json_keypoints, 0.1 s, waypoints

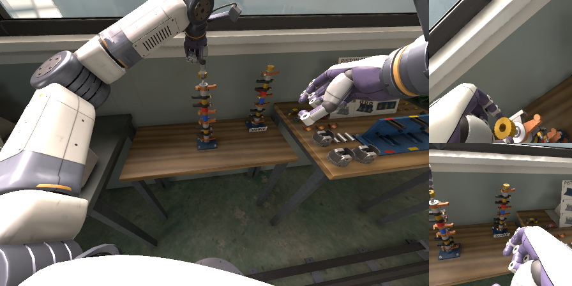R 421 -102 412, 9 49 -87, 98 -18 0, 28, tips 16 17 106, 16 76 107, 6 44 74, -10 40 66, -21 39 60. L 663 178 382, 0 0 -100, -94 -34 0, 14, tips 15 -27 124, 15 -67 125, 7 -45 63, -10 -43 56, -22 -41 51. Base. Head 12 46. Camera 129 16 583, 68 15 -72, 21 -98 0
{"right": {"points": [409.6, -160.8, 516.6, 397.2, -97.8, 412.4, 444.0, -106.3, 412.6], "thumb": [16.1, 17.3, 106.4], "index": [16.3, 76.2, 107.3], "middle": [6.2, 43.6, 74.0], "ring": [-9.8, 39.9, 66.1], "little": [-21.4, 38.7, 60.1]}, "left": {"points": [663.4, 178.3, 502.0, 646.7, 172.4, 382.1, 679.1, 184.0, 382.0], "thumb": [14.8, -26.7, 124.2], "index": [14.7, -67.1, 125.2], "middle": [6.9, -45.0, 62.6], "ring": [-10.1, -43.0, 56.0], "little": [-21.8, -41.4, 51.2]}, "base": [0.0, 0.0, 0.000], "head": [0.213, 0.803]}

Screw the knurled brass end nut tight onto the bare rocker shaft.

{"right": {"points": [409.5, -160.4, 516.5, 396.5, -97.4, 412.4, 444.3, -106.1, 412.5], "thumb": [16.1, 17.1, 107.7], "index": [16.1, 76.6, 108.2], "middle": [6.2, 43.6, 74.1], "ring": [-9.9, 40.3, 65.3], "little": [-21.1, 38.7, 60.1]}, "left": {"points": [663.4, 179.1, 491.9, 653.5, 175.6, 372.0, 672.4, 182.4, 371.9], "thumb": [16.4, -45.1, 119.2], "index": [17.4, -49.5, 120.2], "middle": [6.9, -44.2, 63.4], "ring": [-10.4, -42.4, 56.1], "little": [-21.0, -40.2, 52.6]}, "base": [0.1, -0.4, 0.000], "head": [0.215, 0.803]}
